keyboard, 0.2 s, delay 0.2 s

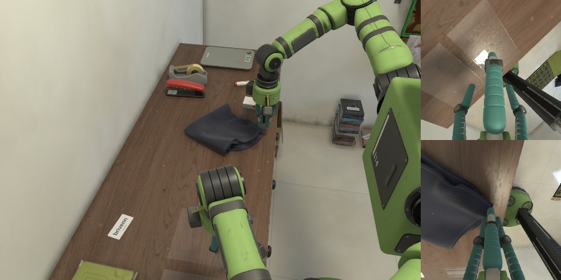R 180 717 929, 4 100 0, 88 -4 47, 15. L 34 637 455, 6 94 34, 37 -34 87, 75. Camera 769, 1 65 76, 100 -1 0

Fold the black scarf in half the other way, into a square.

R> a2 f3 w4 k4 e5 x4
